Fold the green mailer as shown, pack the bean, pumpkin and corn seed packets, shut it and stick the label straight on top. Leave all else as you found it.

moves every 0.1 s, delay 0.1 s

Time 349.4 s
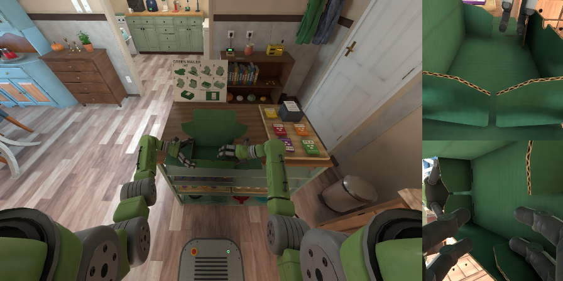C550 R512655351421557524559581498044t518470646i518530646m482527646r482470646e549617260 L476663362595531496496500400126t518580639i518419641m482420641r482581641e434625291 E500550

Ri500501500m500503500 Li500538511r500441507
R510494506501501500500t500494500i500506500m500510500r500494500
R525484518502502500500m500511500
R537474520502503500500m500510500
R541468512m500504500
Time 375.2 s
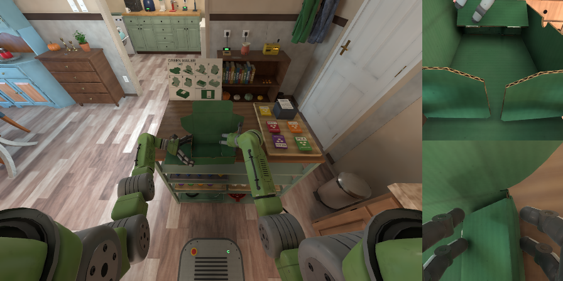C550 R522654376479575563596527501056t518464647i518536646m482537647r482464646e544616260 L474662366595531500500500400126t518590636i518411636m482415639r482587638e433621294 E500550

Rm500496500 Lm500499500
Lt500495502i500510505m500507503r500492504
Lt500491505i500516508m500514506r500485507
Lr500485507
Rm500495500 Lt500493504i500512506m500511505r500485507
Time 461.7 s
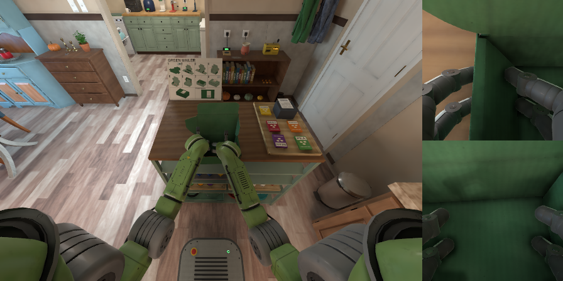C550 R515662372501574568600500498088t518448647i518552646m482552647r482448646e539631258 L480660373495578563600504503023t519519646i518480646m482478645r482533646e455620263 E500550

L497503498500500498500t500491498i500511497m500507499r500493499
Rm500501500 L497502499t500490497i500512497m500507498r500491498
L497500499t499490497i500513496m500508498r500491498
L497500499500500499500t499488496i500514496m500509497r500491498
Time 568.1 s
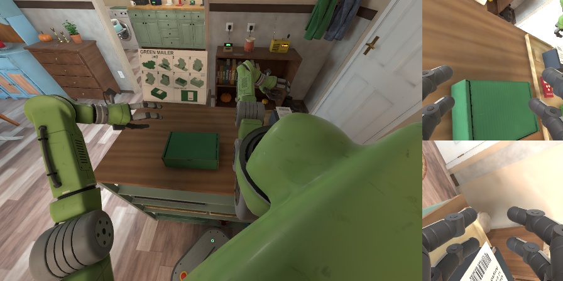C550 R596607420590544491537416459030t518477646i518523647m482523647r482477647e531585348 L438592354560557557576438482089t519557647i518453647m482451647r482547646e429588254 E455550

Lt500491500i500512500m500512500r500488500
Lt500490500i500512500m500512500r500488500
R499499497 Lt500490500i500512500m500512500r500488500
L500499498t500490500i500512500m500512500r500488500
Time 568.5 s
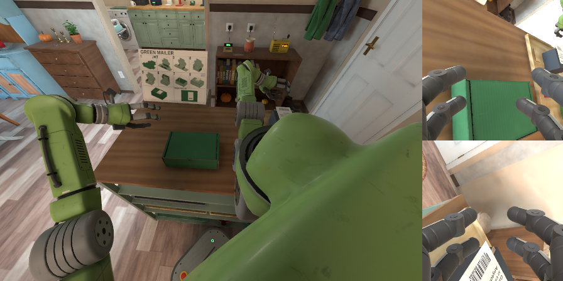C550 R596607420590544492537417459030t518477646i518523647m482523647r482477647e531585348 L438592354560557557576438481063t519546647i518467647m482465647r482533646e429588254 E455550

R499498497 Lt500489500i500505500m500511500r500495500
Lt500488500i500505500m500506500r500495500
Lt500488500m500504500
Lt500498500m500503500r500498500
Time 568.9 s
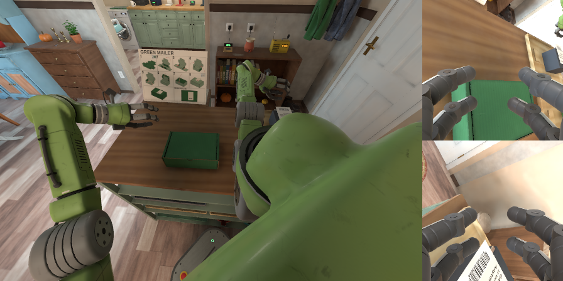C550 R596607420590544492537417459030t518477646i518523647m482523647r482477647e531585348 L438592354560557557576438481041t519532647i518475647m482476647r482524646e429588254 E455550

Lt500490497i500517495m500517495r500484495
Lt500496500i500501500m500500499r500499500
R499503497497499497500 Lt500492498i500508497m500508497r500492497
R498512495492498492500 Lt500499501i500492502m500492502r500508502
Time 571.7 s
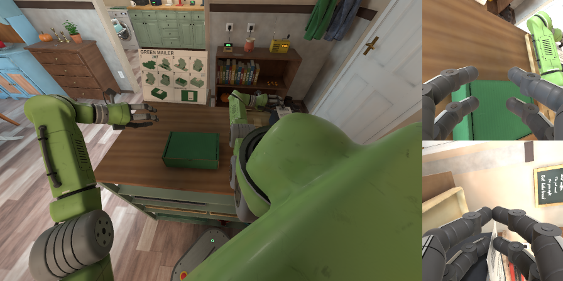C550 R594620411599511490509402485000t518493648i518507648m482507648r482492647e527604340 L438592354560557557576438481030t519523646i518477646m482478646r482523646e429588254 E455550

Rt500503498i500493497m500494497r500505497
Rt500503498i500494497
Ri500495497
Rt500503498
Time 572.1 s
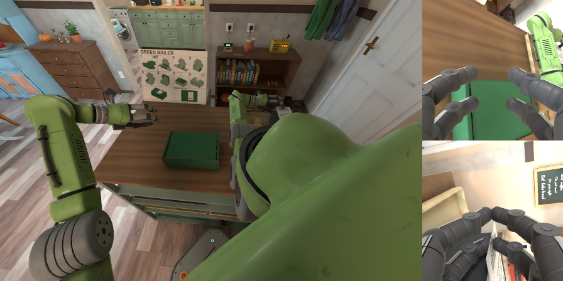C550 R594620411599511490509402485000t518493647i518505647m482506647r482493647e527604340 L438592354560557557576438481030t519523646i518477646m482478646r482523646e429588254 E455550

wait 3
R500496497504500499500
R500491495510501499500
R500487493515502498500
R499485492518502498500t500502499i500496498
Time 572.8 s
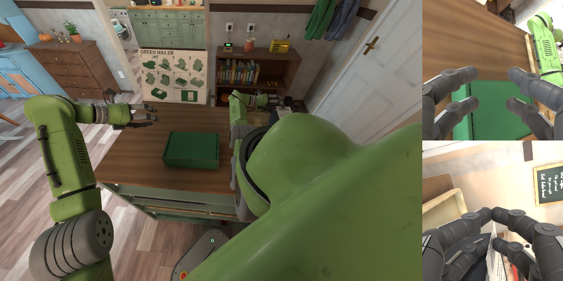C550 R594619410599511491509403479000t518493646i518506647m482506647r482492647e527605339 L438592354560557557576438482030t519523646i518477646m482478646r482523646e429588254 E455550

R499485493517502498500
R500482496514502499500
R500479502509501499500
R501478508
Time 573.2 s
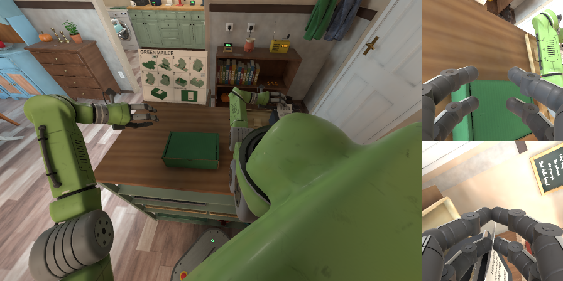C550 R594613409599511491506410457000t518493646i518506647m482506647r482493647e527606337 L438591354560557557576438481030t519523646i518477646m482478646r482523646e429588254 E455550

R501477512500500500500
R502474513498500500500
R501478510497500500500e501477515
R501487504e500485509
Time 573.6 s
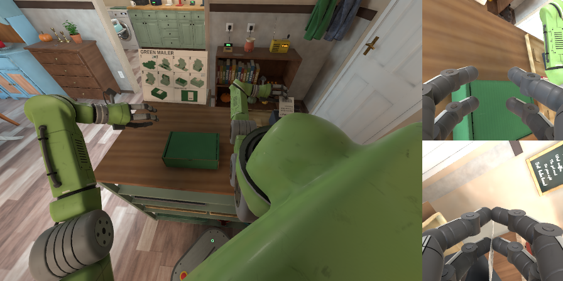C550 R594604414599510490505411456000t518493646i518506647m482506647r482493646e527599342 L438592354560557557576438482030t519523646i518477646m482478646r482523646e429588254 E455550

R500496500m500496498r500504498e500494504
Re500499502
Rt500502498
hold
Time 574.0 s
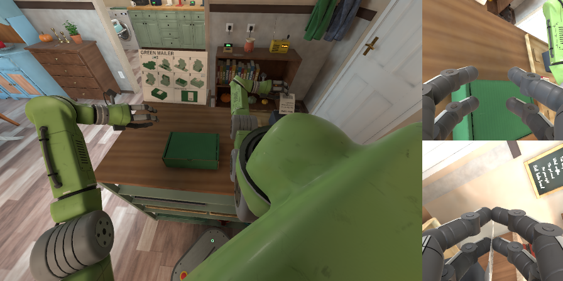C550 R595601415599510490505410457000t518493646i518506647m482506646r482493646e527596344 L438592354560557557576438481030t519523646i518477646m482478646r482523646e429589254 E455550

hold
hold
R500497497 L500497498
R500491497e500491501 L500492498e499493501
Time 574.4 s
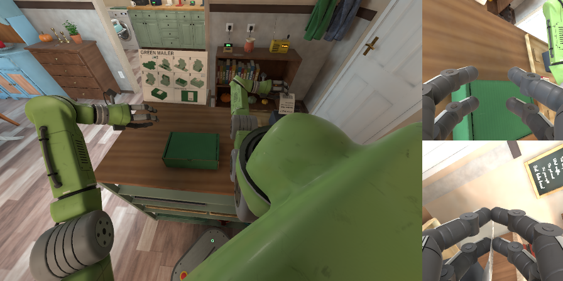C550 R595601415599510490505410457000t518492646i518505646m482506646r482493646e527597344 L438592354560557557576438481030t519523646i518477646m482478646r482523646e429589254 E455550

R500483498e500482501 L500484498e500484501
R500476498e500473502 L500476498e500476501
R500472498e500472501 L500471498e499473502
R500468498e500472501 L500469498e499471503
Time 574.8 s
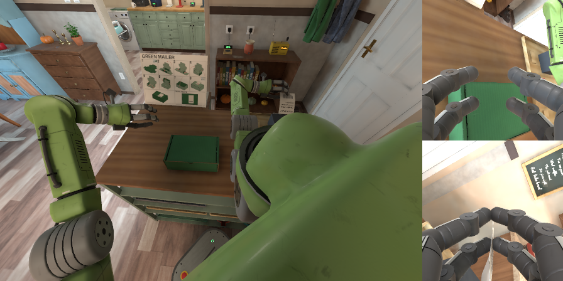C550 R595601415599510490505410457000t518492646i518505646m482506646r482493646e527597344 L438592354560557557576438481030t519523646i518477646m482478646r482523646e429590254 E455550

R500470498e500474501 L500472498e499473502
R500473498e500474501 L500474498e499475502
R500475498e500475501 L500475498e500476502
R500475498e500475501 L500476498e500476501
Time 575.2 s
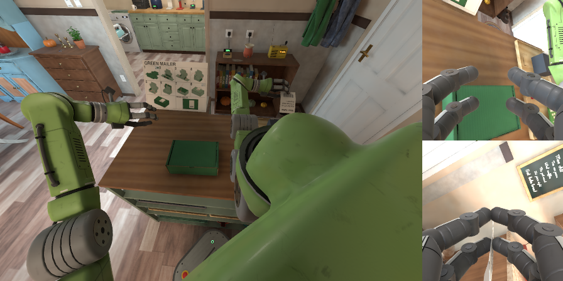C550 R595599415599510490505410457000t518492646i518505646m482506646r482493646e527597344 L438590354560557557576438481030t519523646i518477646m482478646r482523646e429589254 E455550

R500478498e500476501 L500479498e500478501
R500484498e500478501 L500484498e500481500
R500491498
L500498498
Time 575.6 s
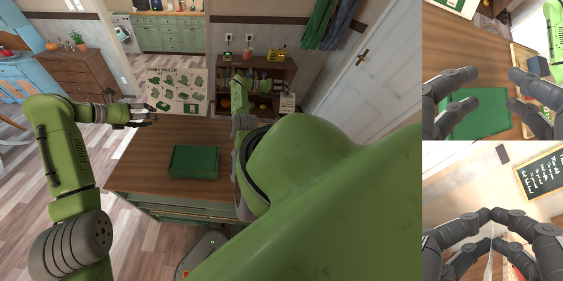C550 R595601415599510490505410457000t518492646i518505646m482506646r482493646e527597344 L438591354560557557576438482030t519523646i518477646m482478646r482523646e429589254 E455550

hold
hold
hold
hold
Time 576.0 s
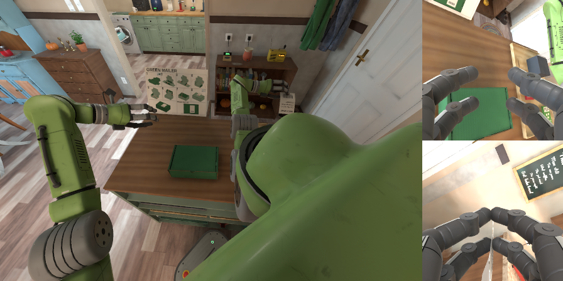C550 R595601415599510490505410457000t518492646i518505646m482506646r482493646e527596344 L438592354560557556576438482030t519523646i518477646m482478646r482523646e429588253 E455550

R495498492504492504500e497521481 L502502498499501500500
R490497487507484507500e495538462 L503505499498501501500
R486496483509479509500e494541453 L503507498497501501500
R486493483509479509500 L503507497496501501500
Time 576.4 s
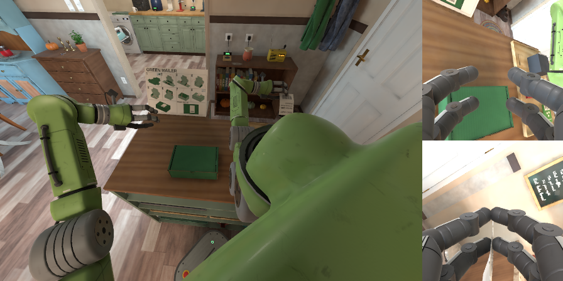C550 R592601413598517506518413453000t518492646i518505646m482506646r482493646e526604336 L439593354560558555576438482030t519523646i518477646m482478646r482523646e429588254 E455550

R486494483509478509500 L504508498496502501500
R487496484509478509500 L504509500496502501500
R487497485509478509500 L504508501497501501500
R487496485509479509500i500497498 L504508500496501502500
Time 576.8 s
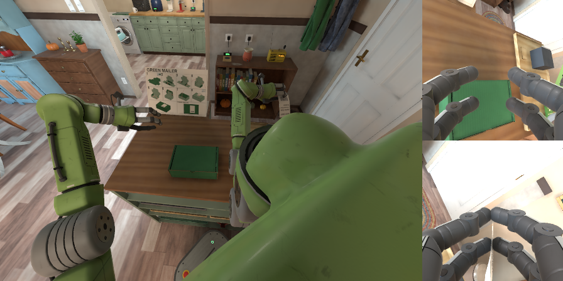C550 R586599408588527538544424453000t518492646i518505646m482506646r482493646e525616317 L440597354561562550577438484030t519523646i518477646m482478646r482523646e430587256 E455550

R487496484509479509500 L504508499496501502500
R487496484509478509500 L503508498497502501500
R486497484510478508500 L503508499497502501500
R485498483510478508500 L503507499497502501500
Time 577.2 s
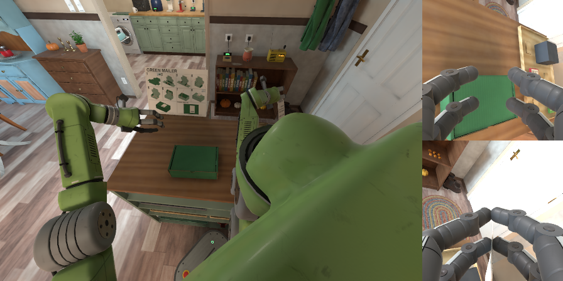C550 R579598403568530567566436461000t518492645i518505646m482506646r482493646e526621300 L442601354561565545577438485030t519523646i518477646m482478646r482523646e430586258 E455550

R483499482510478507500 L504508499496501501500
R482500482511477506500 L504509499496501501500
R479501480512477504500 L503508500496501501500
R477503478512478502500 L503508500497501501500
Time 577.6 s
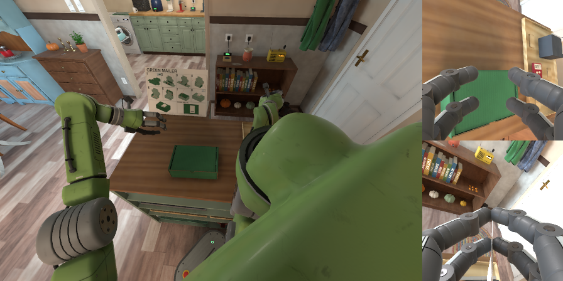C550 R571597397541523588582448476000t518492645i518505646m482506646r482493646e526626283 L443605355561569540578439487030t519523646i518477646m482478646r482523646e431585260 E455550

R472505476513479499500 L503508499497502501500
R467507474515480496500 L504508499496502502500
R462510472517483492500 L504508499496502502500
R460512471519486489500 L504508499497501501500
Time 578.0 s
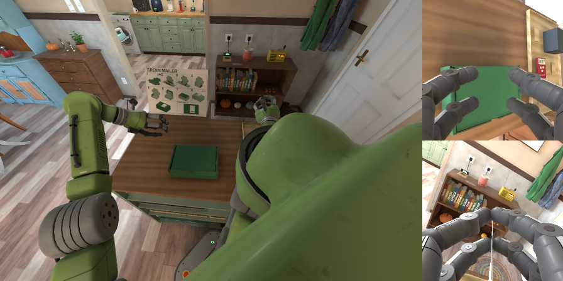C550 R558598388514504599585448490000t518492645i518505646m482506646r482493646e520631267 L445609355560572534579440488030t519523646i518477646m482478646r482523646e431584263 E455550

R459513470519488486500 L503508499497501501500
R458513470519489486500 L503508500496501501500
R458513471518488486500 L504508500496501501500
R458514472517486486500 L504509499496502501500
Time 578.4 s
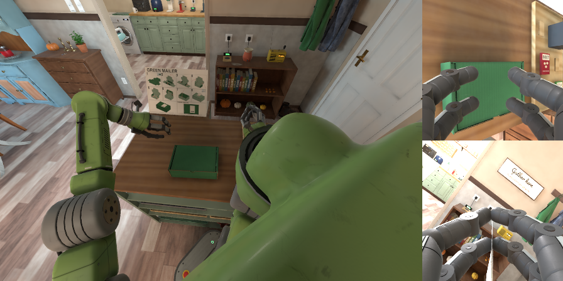C550 R540602376497477597576436487000t518492645i518505646m482506646r482493646e512638250 L446612355560574529579440490030t519523646i518477646m482478646r482523646e432582265 E455550

R459513472515483486500e494505490 L504508499497502501500e500512509
R461512472512480486500e488500495 L504507500497502501500e500514510
R463512473508477487500e489500505 L503509499497501502500
R465512474504476487500e492503512 L503507499496501502500
